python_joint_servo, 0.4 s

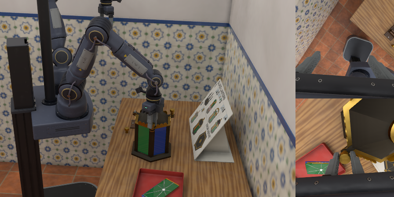R joints 21 18 -4 107 -23 49 -137, 387 -393 204, -1 0 -100, 81 59 -1, 25. L joints -7 -5 -10 87 -21 96 7, 342 349 472, 0 0 -100, 22 -98 0, 110. Torso joints 577. Camera -126 -1804 1040, 30 86 -43, 95 -31 4
right.servo_j([0.375, 0.319, -0.072, 1.868, -0.400, 0.847, -2.395])
right.gripper.move(0.025)
left.servo_j([-0.130, -0.085, -0.180, 1.524, -0.365, 1.677, 0.125])
left.gripper.move(0.110)
torso.move(0.577)

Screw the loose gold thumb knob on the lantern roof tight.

right.servo_j([0.282, 0.322, -0.188, 1.867, -0.346, 0.837, -2.011])
right.gripper.move(0.020)
left.servo_j([-0.130, -0.087, -0.180, 1.525, -0.366, 1.677, 0.125])
